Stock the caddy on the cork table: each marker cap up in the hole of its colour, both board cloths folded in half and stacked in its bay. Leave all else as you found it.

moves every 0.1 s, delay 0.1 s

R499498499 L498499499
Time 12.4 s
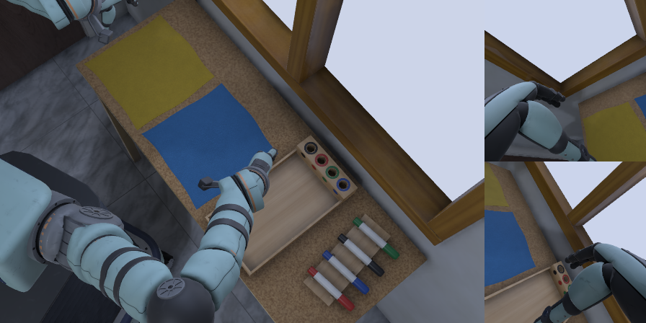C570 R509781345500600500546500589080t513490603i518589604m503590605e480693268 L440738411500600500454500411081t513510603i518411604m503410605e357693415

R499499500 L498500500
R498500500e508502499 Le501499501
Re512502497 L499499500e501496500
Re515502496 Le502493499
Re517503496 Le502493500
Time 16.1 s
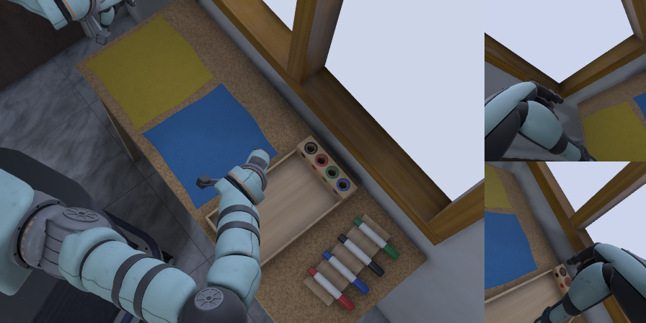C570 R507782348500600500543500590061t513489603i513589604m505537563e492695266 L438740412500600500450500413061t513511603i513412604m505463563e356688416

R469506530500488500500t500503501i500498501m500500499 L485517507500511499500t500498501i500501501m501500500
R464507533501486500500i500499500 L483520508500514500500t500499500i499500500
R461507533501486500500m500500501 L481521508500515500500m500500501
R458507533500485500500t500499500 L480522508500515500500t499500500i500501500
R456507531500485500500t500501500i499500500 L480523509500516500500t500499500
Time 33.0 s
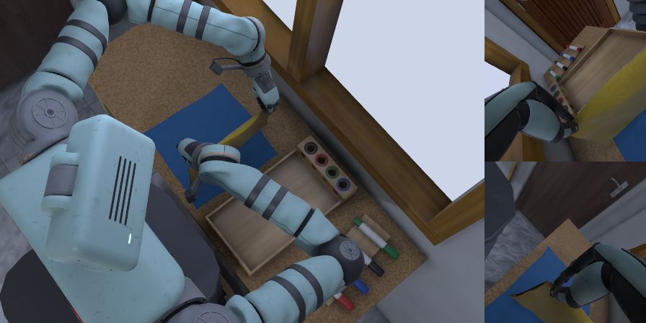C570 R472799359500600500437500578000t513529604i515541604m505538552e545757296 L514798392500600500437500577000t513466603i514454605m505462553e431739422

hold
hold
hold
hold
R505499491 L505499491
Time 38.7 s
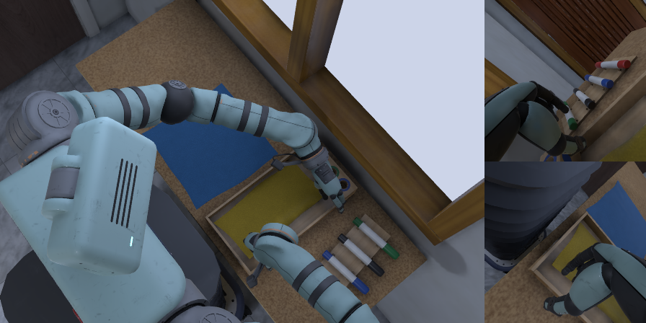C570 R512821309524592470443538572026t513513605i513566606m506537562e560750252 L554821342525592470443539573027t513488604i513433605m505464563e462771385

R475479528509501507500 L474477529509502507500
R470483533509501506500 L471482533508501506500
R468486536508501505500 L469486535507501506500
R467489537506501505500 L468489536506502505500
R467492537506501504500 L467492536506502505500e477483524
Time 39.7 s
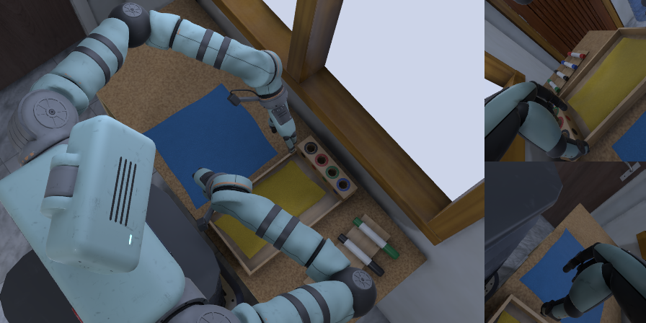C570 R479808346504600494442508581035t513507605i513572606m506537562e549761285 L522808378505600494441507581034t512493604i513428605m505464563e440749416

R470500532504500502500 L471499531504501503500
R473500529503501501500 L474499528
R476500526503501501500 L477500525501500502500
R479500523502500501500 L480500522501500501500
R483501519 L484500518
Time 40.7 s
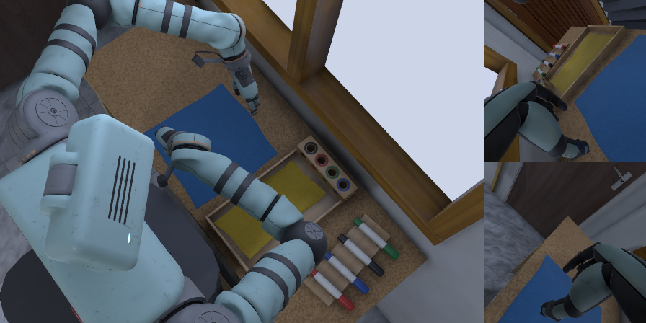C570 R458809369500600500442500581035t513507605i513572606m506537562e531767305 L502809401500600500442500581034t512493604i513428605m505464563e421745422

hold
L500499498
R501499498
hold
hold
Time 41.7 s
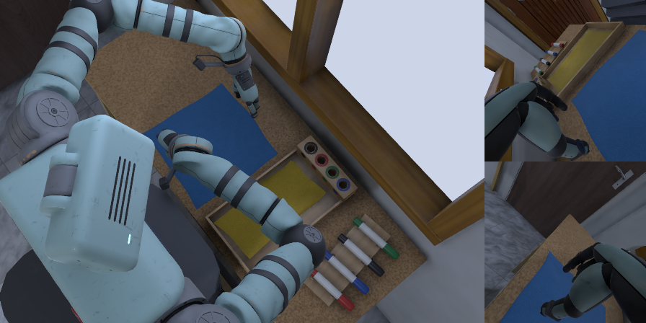C570 R459814369500600500442500581035t513507605i513572606m506537562e530769304 L503814400500600500442500581034t512493604i513428605m505464563e422748421

R500528499 L500527499
R500525499 L500525499e507513493
R500521499 L499521499
R500517499 L499517499
R500513499 L500513499
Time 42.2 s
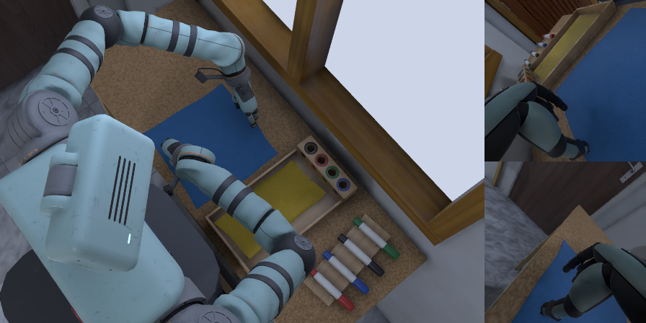C570 R459829370500600500442500581035t513507605i513572606m506537562e525776301 L502829401500600499442501581034t512493604i513428605m505464563e424757418

R500509499 L500509499
R500504499 L500504498
R499500498
hold
R500500499
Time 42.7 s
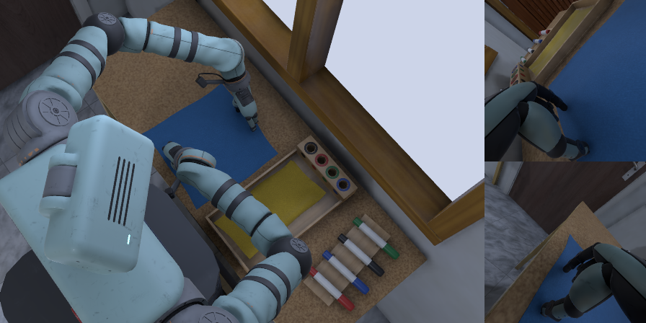C570 R459834370500600500442500581035t512507605i513572605m506537562e524778300 L502834401500600500442500581035t512494604i513428605m505464563e425760416

hold
Lt501499500
Rt500502500i500498500 L500500499t501495500i500504500
Rt500504500i500496500 Lt501493500i500506500
Lt501494500
Ri500495500 Lt500494500i500506500
hold
Li500505500
Rt501499500i501495500 Lt500499500i500505500
Li500505500
Li500505500
L499500500
Ri500495500 Lt500498500i500501500
Lt501492500i501507499m500500499
Lt501485499i502513498m500500497
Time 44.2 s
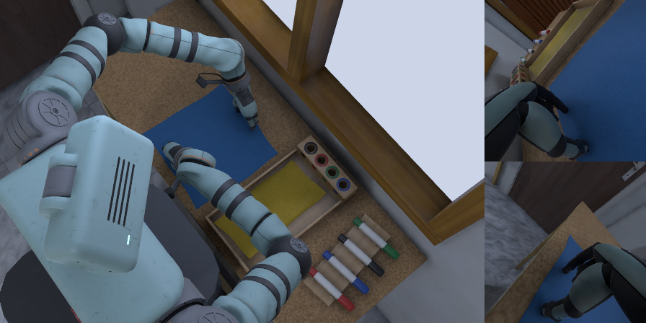C570 R459834370500600500442500581034t512506605i512569605m506537562e524778300 L503834400500600500442501581031t512492604i512433605m505464563e425760416

Ri500495500 Lt501481498i502517497
Lt501481497i501515497m500500497
Lt501482497i501510498m500500497
Lt501486497i500507498
Lt499503502i498494503m500500504
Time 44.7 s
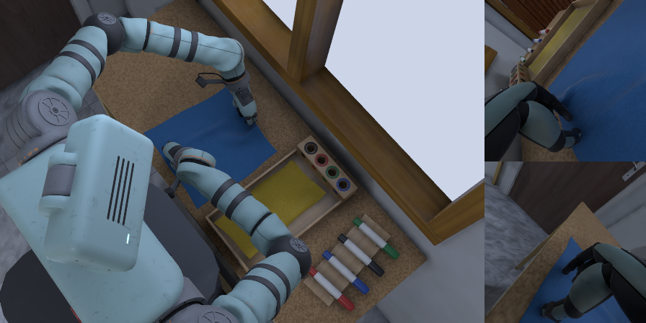C570 R459834370500600500442500581034t512506605i512568606m506537562e524778300 L502834401500600500442500581003t513474602i514452602m506464558e425760416

Ri500495500 Lt499503503i498494504
Lt499503502i499495503
Ri500494500 Lt499500501i500500501
R500499499500500500500i501494500 L500499499t499497501i500502501
Ri501499500
Rt500505500i501495499m500500499 L500499499t499496500i500504500
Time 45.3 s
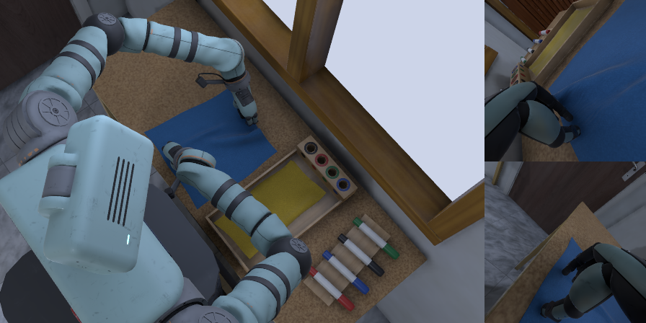C570 R459834370500600500442500581033t512506605i512566606m506537562e524778300 L502834401500600500442500581002t513472604i513450605m506464563e425760416

Rt500506500i501495499m500500497 Lt500494500i501506500
Lt500493500
Rt501506500i501495500m500500497 Lt499498499i501507499
Rt501511499i501492499m500500498 Li501507498
R500499499t501510499i501495499m500500499 L500501499t500490497i501507498m500500499
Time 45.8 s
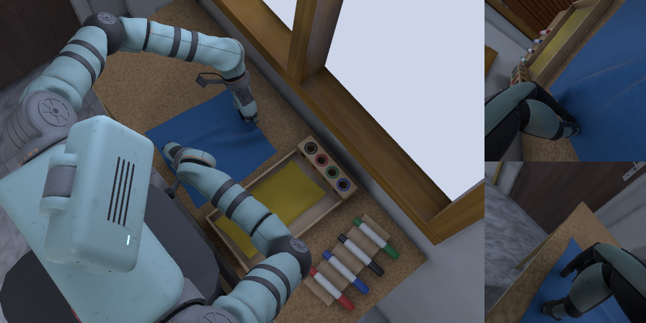C570 R459834370500600500442500581028t512508605i513561605m506537559e524778300 L502833401500600500442500581000t513469606i514456606m506464563e425759416

R501500498t500501500i499501500m500500504 L501502498t501484495i502511496m500500498
Rt500503500i499498501 L501502498t501478493i503515493m500500497
R500500499t500504500i499499501 Lt501478492m500500497
Rt500505500i500497500 Lt501478492i502514493m500500497
Rt500506500i500495500 Lt501477492i503514493m500500497
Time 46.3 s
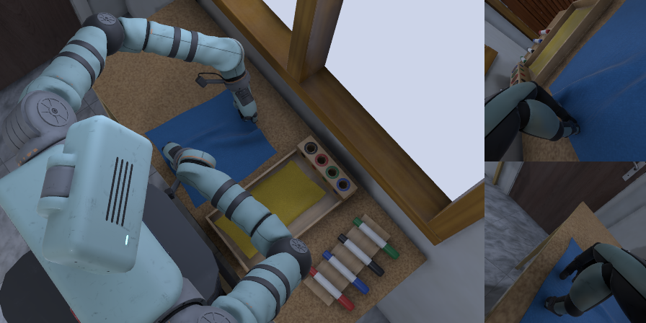C570 R459834370500600500442500581019t512514604i513557605m506537562e524778300 L502834401500600500442500581000t513469605i515462604m506464560e426760416

hold
Rt500506500i500495500 Li503514493m500500497
Rt500505500i500498500 Lt501476492i503515493
Rt500505500 Lm500500497
Rt500505500
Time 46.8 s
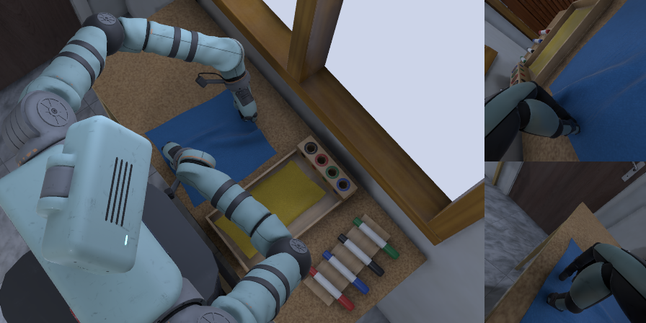C570 R459834370500600500442499581013t512520605i512555606m506537562e524778300 L502834401500600500442500581000t513468606i515461604m506463556e426760416

Rt500506500 Lt501476491m500499498
Rt500506500 Li503515492
Rt500507499 Lm500499499
Ri501491498
Rt501513496i502485496m500500498 Li503516492
Rt502519494i504480493m500500497 Lt501476491
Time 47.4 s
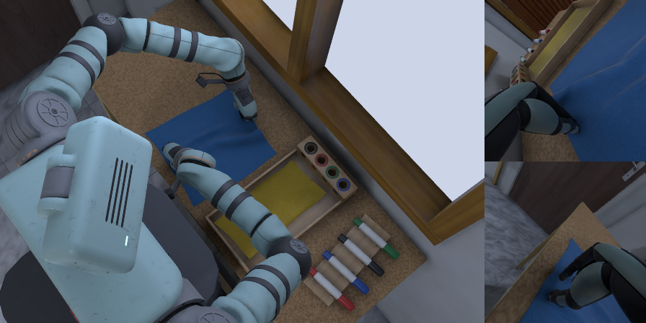C570 R459834369500600500442500581009t512523605i513553606m506537562e524778300 L502834401500600500442500581000t513468606i515461604m506462553e426760416

Rt502519494i503485494
Rm500500497
Ri500494498m500500497
hold
Ri501493497m500500497
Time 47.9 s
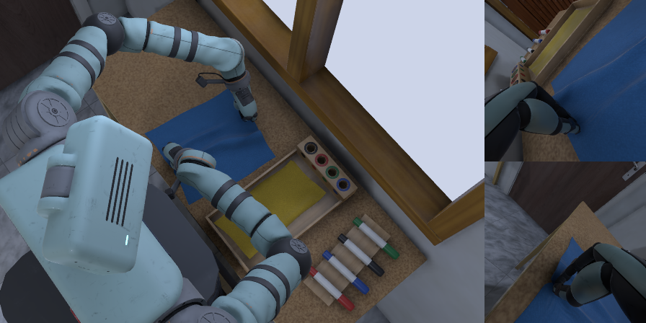C570 R459834369500600500442500581000t513534603i515541602m506537558e524778300 L502834401500600500442500581000t514468606i515461604m506462553e426759416

Rt502510496i502492496
Rt502511496m500500498
Ri501492497m500500498
Rt502509497i500493497m500500498 Li503515492
R500498499t502508497i499494497 L501502498t501478492i503514493
R501497499t502507498i500494498m500501498 L501501498t501479493i503513494
R501495499 L501498498t501480493i503513494
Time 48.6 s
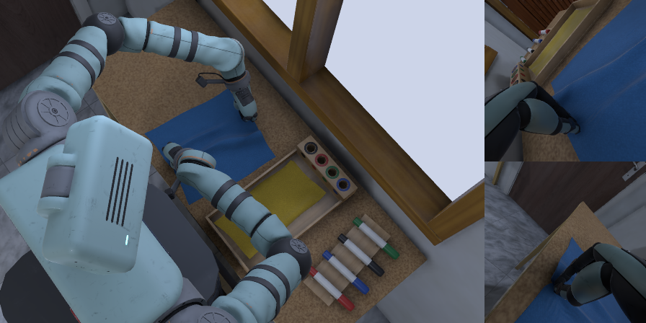C570 R459834370500600500442500581000t511535602i515542603m506537554e524778300 L502834401500600500442500581000t513468606i515461604m506462553e426759416

R500493499t503507498i501494498 L501496498i502513494
R500490499 L501490499i503513494
R499486499 L499485499t502483494
R499482498t502499502i499503502m500499510 L499481498i502513494
R500480498t502501502i500501502 L499479498
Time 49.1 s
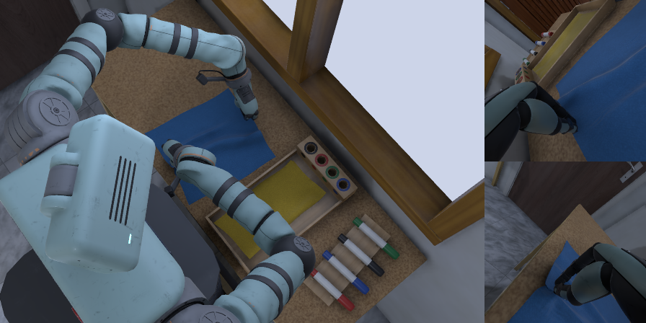C570 R459829370500600500442500581000t511534603i514542604m506538552e525776300 L503829401500600500442500581000t511465606i514459605m506462553e425758417

R500485499t502502501i500500501 L500485499t502494498i500502499m500500501
R500493499 Lt502497498i500499500m500501504
R500498499t502508498i501493498m499500500 Lm500501506
Rt501506498i500495498m500500497 Lt501495498i501503499
L499498498i501505499m500500502
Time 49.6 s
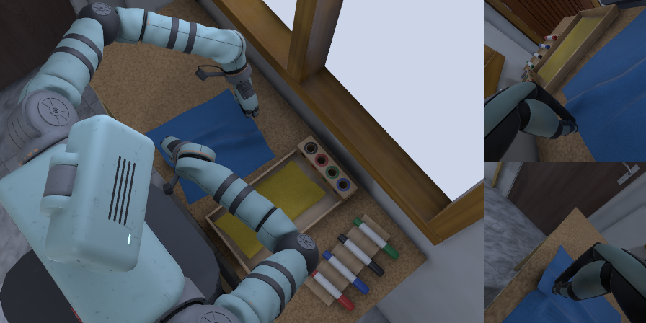C570 R459824370500600500442500581000t512535605i514543606m505537562e527774301 L503825401500600500442500581000t512465605i514456605m506463557e424755419

Rm500500497 Lt501495498
Rt501504499i500499500m500500499 Lm500500499
Rt501503499i500502500m500500501
Ri500501500m500500502
Rt501506498i501497499
Ri500498499
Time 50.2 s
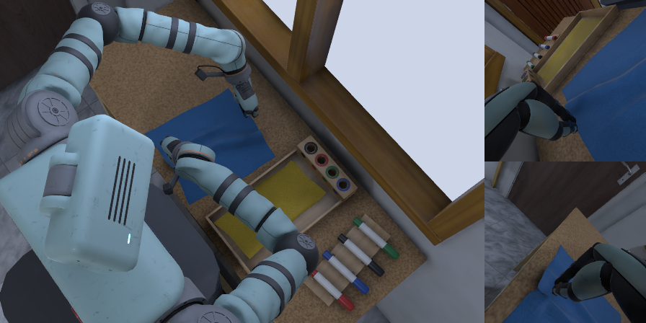C570 R459824370500600500442500581000t511533605i514542605m505537560e527774301 L503825401500600500442500581000t511466604i515457605m506463558e424754419

Rt501504499i501500500
Li501503498
Ri500501500m500500501 Lt501495498
Li501503499
Li500503499
Rt501503499 Li500503499
Ri500501500 Lt501496499
hold
Rt501504499
hold
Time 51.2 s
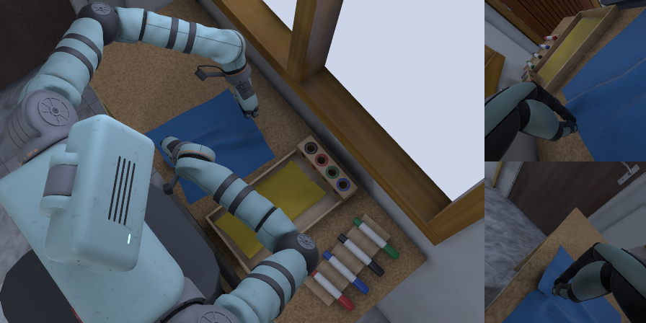C570 R459824370500600500442500581000t511533605i515542605m505537562e527774301 L503825401500600500442500581000t512465604i515457605m506463558e424754419

hold
Lt501496498
hold
hold
Rt501503499
hold
Lt501497499
hold
Rt501504499 Li501502499
hold
hold
hold
Rm500500499
hold
Lt500496499
hold
hold
hold
Ri501501500
Li500503499
hold
Rt501503499i500501500
hold
hold
hold
Ri500501500
hold
hold
hold
hold
Ri500501500
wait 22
Ri500501500
hold
hold
hold
Ri500502500
Ri500502500 Lt501496499
hold
hold
hold
hold
Ri500501500
hold
hold
Ri500502500
Ri500502500
Ri500502500
hold
hold
hold
hold
Ri500501500
hold
hold
Ri500502500
Ri500502500
Ri500502500
Ri500502500 Lt501497498
Ri500502500
Ri500502500
Ri500502500 Lt500497499
Ri500502500
Ri500502500
hold
hold
hold
Ri500501500
hold
hold
Ri500502500
Rt500502499i500502500 Lt501496499
Ri500502500
Ri500501500
Rt501504498
Ri500501499m500500499
hold
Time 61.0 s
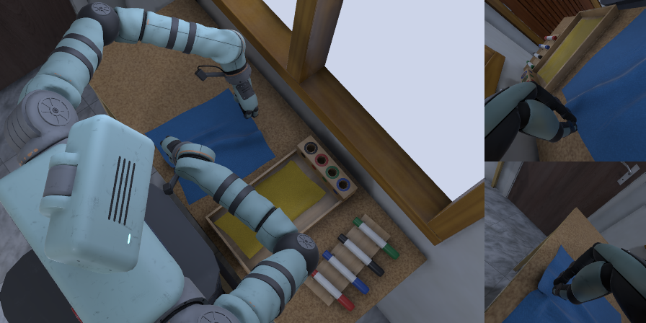C570 R459824370500600500442500581000t511533604i516541605m505537560e527774301 L503825401500600500442500581000t512465604i516457605m506463558e424754419

Rt501504498i500500499m500500498
Rt500502499i500502500 Lt501499500i500501500
Rt500489502i499515503m500500501 Lt500512502i498489503m500500502
Rt500473502i499532503m500500503 Lt500528501i497472502m500500504
Rt501469500i498532501 Lt500532500i497472500m500500505
Rt501477499i498525499m500500502 Li498477498
Ri498516497 Lt501512499i500488497
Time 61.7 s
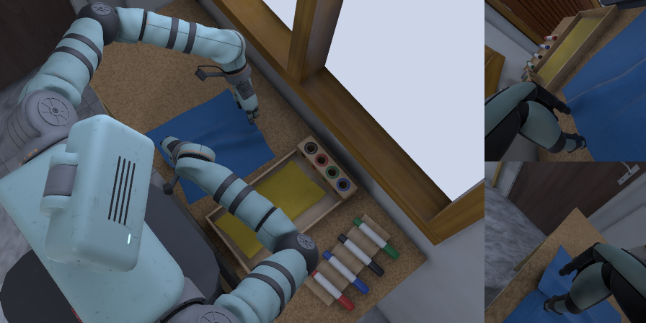C570 R459824370500600500442500581031t512508605i514567608m505537562e527774301 L503825401500600500442500581030t512491605i513432608m506464562e424754419

Rt500497499 Li500494498
Ri499507498 Lt500501500i500499499
Ri500504498
Ri500503498 Lt500499500
Ri500503498 Li500501500
Ri500503498
Rt501501500i500503498 Lt500499500
Ri500503498
Ri499503498
Ri500503498
Ri500503498
Ri500504498
Ri500504498
Ri500504498
Ri500503498
Ri500503498
Ri500503498
Ri500504498
Ri500504498
Ri500504498
Ri500504498
Ri500504498
Ri500504498
Ri500503498
Ri500503498
Ri500503498
Ri500504498
Ri500504498
Ri500504498
Ri500504498
Ri500504498
Ri500504498
Ri500503498
Ri500503498
Ri500503498
Ri500504498
Ri500504498
Ri500504498
Ri500504498
Ri500504498
Ri500504498
Ri500503498
Ri500503498
Ri500503498
R500502500500502500500i500504498 L499503499500502500500
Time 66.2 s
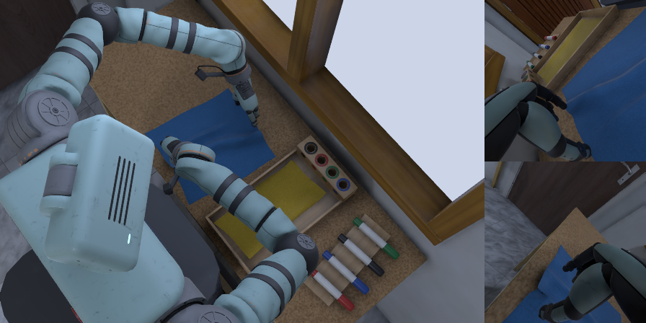C570 R459824370500600500442500581040t513503604i513574608m505537562e527774301 L503825401500600500442500581040t513497604i513425605m506463563e424754419

R500509504500506500500i500504498 L497513501500506500500
R499514505500507500500i500504498 L499516498501507500500
R499514502i500504498 L504511490501504500500
R500510500i500504498 L507506486
R500508499i500504498 L506505487
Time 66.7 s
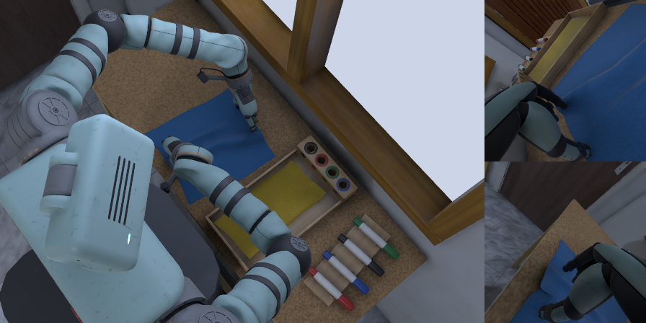C570 R459830372500600500448500586040t513503604i513574607m505537562e524778300 L503831399500600500448500586040t513497604i513425605m506463563e427759416

R500507498i500503498 L504505491
R500505499i500503498 L502505495
R500503499i500503498 L501503498
R500501499i500507498
Ri500502498
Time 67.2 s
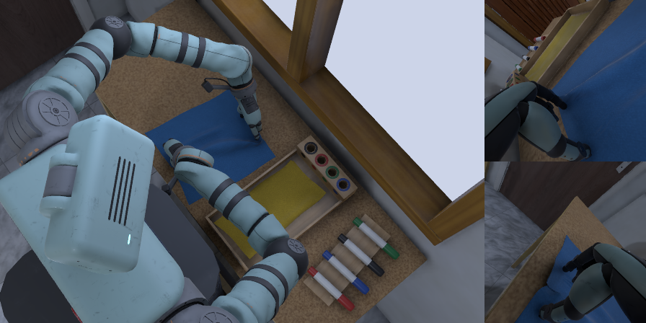C570 R459834372499600500448500585039t513503604i513574608m505537562e522779300 L505834396500600500448500586040t513497604i513425605m506463563e429761414

Rt499505501i500508499 L500500499i499500500
Rt500510501i500503500m500500498
Rt500516500i500495501m500500497 Lt500495500i499505500
Rt501518498i501490500
Ri501490500m500500497
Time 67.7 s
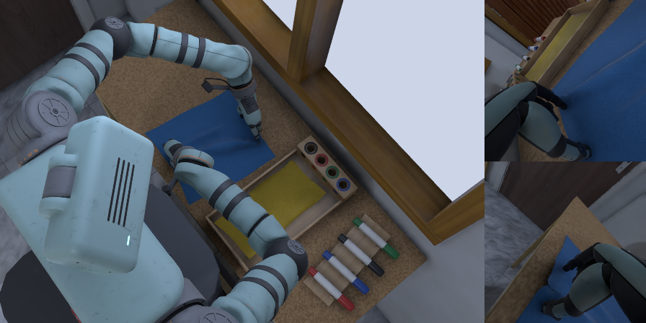C570 R459834371499600500448499585032t513511605i512575607m505537561e522779299 L505834395500600500448500586039t512497604i513426605m506463563e429761414

Rt501510498i501491499m500500497 Lt500495500i500505500
R501501498500501499500t500506498i501492498
Rt500504499i501492498m500500497 Lt500495500i500505500
R501501498t500504499i501490498 Lt500495500i500505500
Rt500505499i501489498m500500498 Lt500495500i500505500
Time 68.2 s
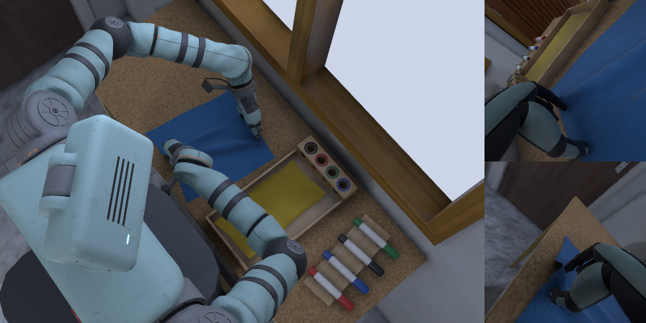C570 R459834372500600501449499586013t514526602i513568607m505537556e522779299 L505834396500600500448500586035t513494604i512428605m506463563e429761414

Rt500512498i501482496m500500498 Lt500495500i500505500
Li500505500
Rt500510498i501488497m500501498 Lt500495500i500505500
Rt501507498i501493498 Lt500495500
Rt501506499 Lt500495500i501500500
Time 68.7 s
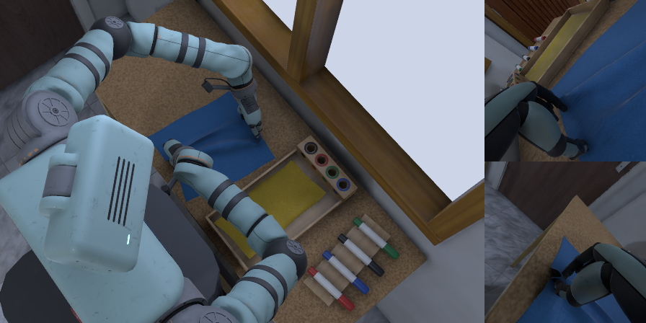C570 R459834372500600501449500586000t514538600i514552603m505537553e522779299 L505834395500600500448500586032t512491604i512430605m506463563e429761414

Rt501506499i501494499
Rt501506498i501493498 Lt500495500
Rt501507498i501492498
Rt501508497i501491497
Li500501500
Lt500497500i500503500
Lt501491499i501510500m500500498
Lt501484498i501516499m500500497
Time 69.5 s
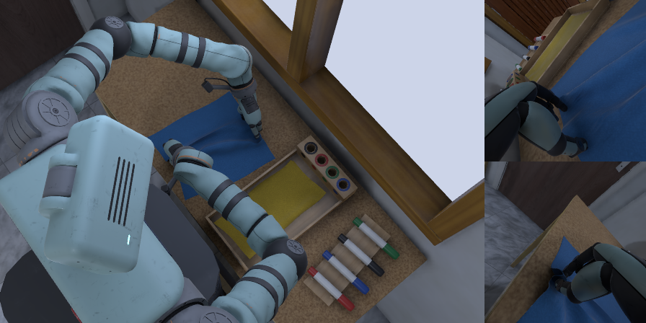C570 R459834372500600500449500586000t514540601i514552604m505538553e522779299 L505834396500600500448500586030t513489604i512430605m506463563e429761414

Lt501482497i501518498
Lt501485497i502517497m500500497
Lt501488497i502515496m500500497
Lt500491498i501510497
Lt500493499i500506499m500500497
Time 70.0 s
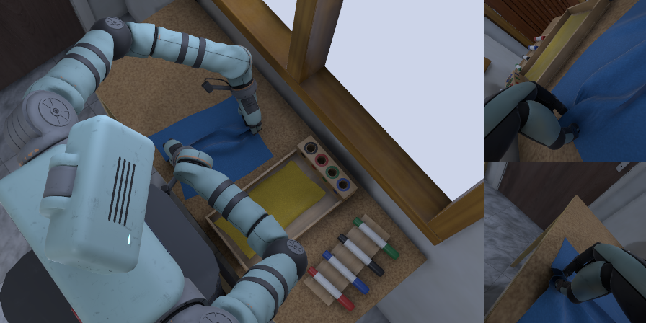C570 R459834372500600500449500586000t514540601i514552604m505538553e522779299 L505834396500600500448500586000t514468601i515451602m506463558e429761414

Lt500495499i500504499
Lt500494499i501505499m500500497
Lt500493498i501506498
Lm500500498
R500499499t501506498i501492498 L500498499t500494498i500506498m500499498
R500498499i500493498 L500497499t500495499i500505499
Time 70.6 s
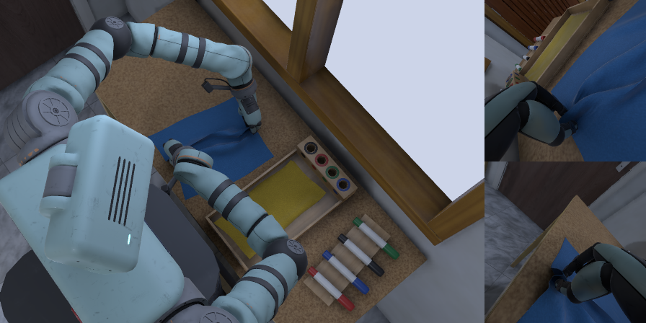C570 R459834372500600500449500586000t514540601i514552604m505538553e522779299 L505834396500600500448500586000t514466602i514453602m506463554e429761414

R500496499t500505499i500494498 L499495499
R500494499 L499493499t500496499
R500491499 L500491499t500495499
R500487499 L500487499
R500483499 L500483498i501505499
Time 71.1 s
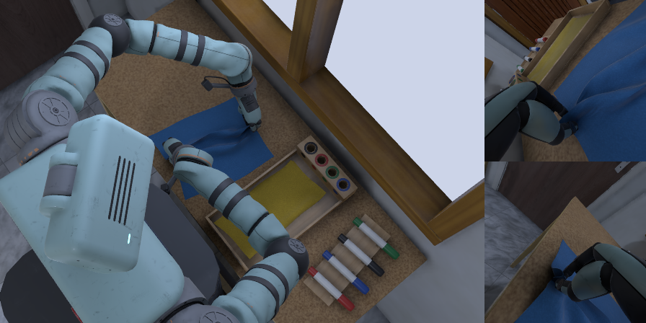C570 R459831372500600500449500586000t513540602i513553604m505538553e523779300 L505831396500600500448500586000t514466603i514453603m506462553e429760415

R499480498 L500480498
R499482498 L499482499
L499490499t500494498i501506498
R500496499t501504499 L500496499
hold
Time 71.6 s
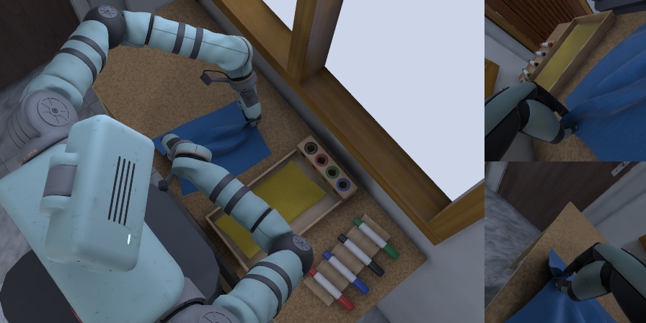C570 R459824371500600500449500586000t513540602i513553604m505538553e525776301 L505824396500600500448500586000t514466603i514453604m506462553e427756418

hold
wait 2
R503489496500498500500 L500489501500499500500
R508479494500497500500 L501478504500498500500
R512471491500497500500 L504470504500497500500e500481507
R514465487500496500500 L506466501500496500500
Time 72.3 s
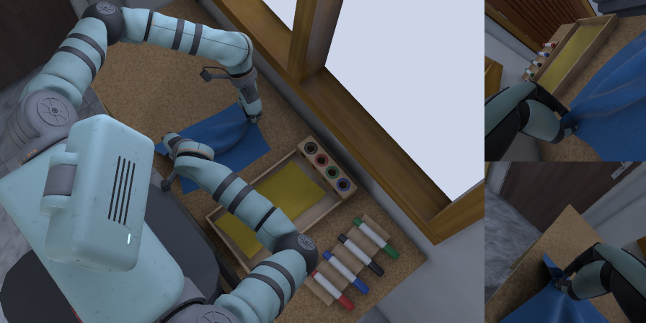C570 R461820370500600500447500585000t513540602i513553604m505538553e528774301 L505820397500600500447500585000t514466603i514453604m506462553e426753419

R517463483500494500500 L509463496500494500500
R519463479500494500500 L512463490500494500500
R523469473499495500500 L518469480500495500500
R526478468499495500500 L523478471500495500500
R528492465 L527491466
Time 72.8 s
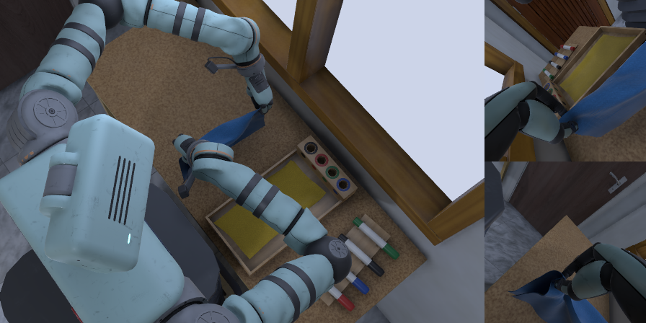C570 R471802361500600501439500580000t513540602i513553604m505538553e542762296 L512802393500600500439500579000t514466603i514453604m506462553e429742421

R528505463 L528504464
R527514464 L527513464
R526520466 L525519465e533513481
R524524468 L524524468e531515479
R523527469 L523526470
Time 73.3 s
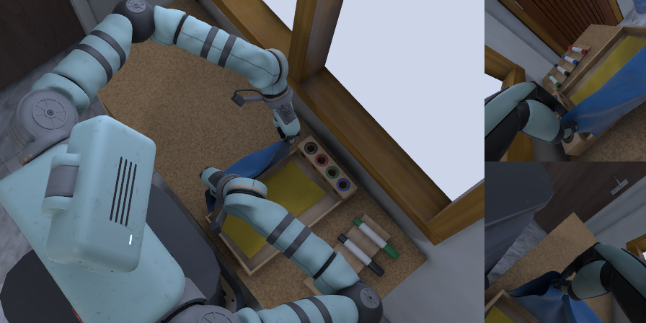C570 R486805342500600501437499578000t513540602i513553604m505538553e553761273 L527805375500600500437500578000t514466603i514453604m506462553e446746414

R522528470 L522527471
R521527472 L521527472
R520524474 L519525473
R518521476 L517522476
R515517479 L515517479
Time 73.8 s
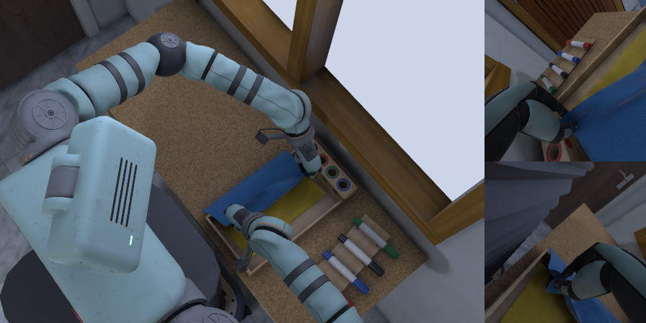C570 R499820326500600501437500578000t513540602i513553604m505538553e554762250 L540820359499600500437500578000t514466603i514453604m506462553e461756400

R513513482 L513513482
R511509485 L510509485
R509505488 L508505488
R504502493 L504501494
hold
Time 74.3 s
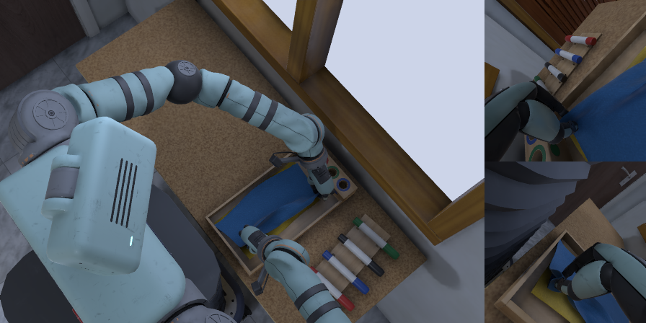C570 R507828317500600500437500578000t513540602i513553604m505538553e554758239 L547828349500600500437500578000t514466603i514453604m506462553e468761388

hold
hold
R499498500
hold
hold
L498498500
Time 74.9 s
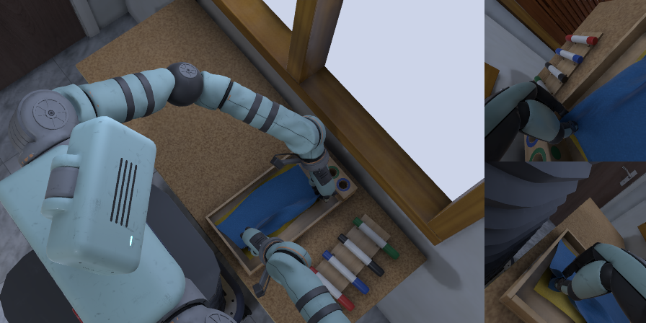C570 R507828316500600500437500578000t513540602i513553604m505538553e554758239 L547828349500600500437500578000t514466603i514453604m506462553e468761388

hold
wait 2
Rt500502499i501494499m500500501 Lt500496498i500505498m500500501
Rt500495501i500497500m500500502 Lt500501500i499500500m500500503
Rt500487502i500500501m500500505 Lt499508501i499494501m500501507
Rt500485502i500502501m500499505 Lt499510502i499492502m499501508
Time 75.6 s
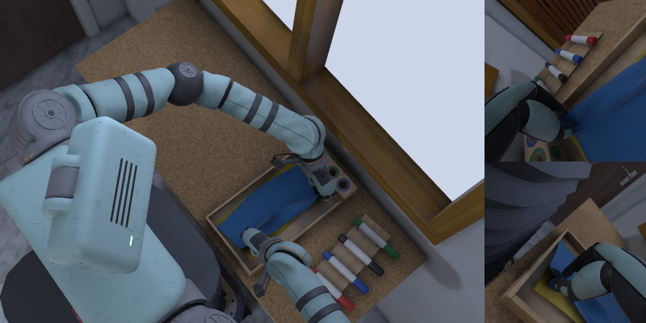C570 R507828316500600500437500578000t513538603i513552605m505538554e554758239 L547828349500600500437500578000t513467603i514453604m506463554e468761388

Rm500499504
Lm500500504
Rm500500502 Lt500502500m500500502
hold
R499499500497500498500t500497500i500503500m500500502 L499499500497500498500t500503500i500498500
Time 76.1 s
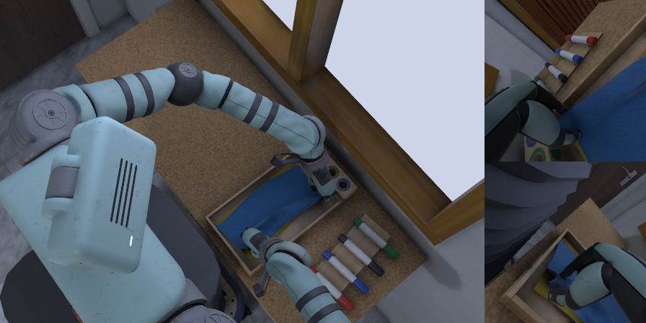C570 R507828316500600500437500578008t513524605i513554605m505537559e554758239 L547828349500600500437500578009t512476605i513445606m505464562e468761388

R500499499491500493500m500500502 L500499498491500493500
R500498498487500489500t500495500i500504500 L500498497487500489500t500504500i500496500
R501497497485500488500m500500502 L501497497485500488500t500503500
R502497496486500489500t500496500i500504500 L502497497486500489500t501504500i500496500
R504496494487500490500t500497500 L503497495487500490500i500497500
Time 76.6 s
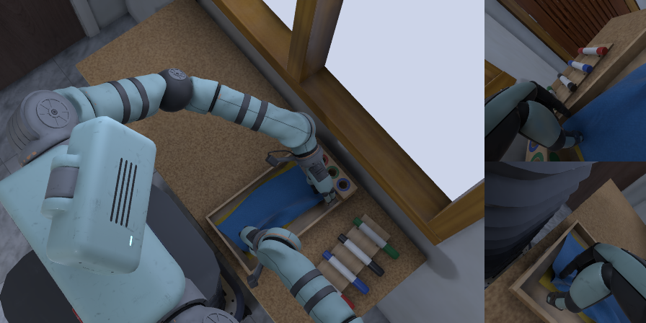C570 R508827314516597481439525575015t513520605i513558606m506537562e556758247 L549827347516597480439525575015t512480605i513441606m505464562e462768388

R505495492488500490500t500496500i500504500 L504496492488500490500t500503500i500497500
R506496491489500491500i499503500 L505496491490500491500t500504500i500497500
R506496491493500494500t500496500i499504500 L506497490493500494500i500497500
R507497490497500498500 L506498489t500504500i500496500
R508495490500502501500t500497500 L505495491500498500500t500503500
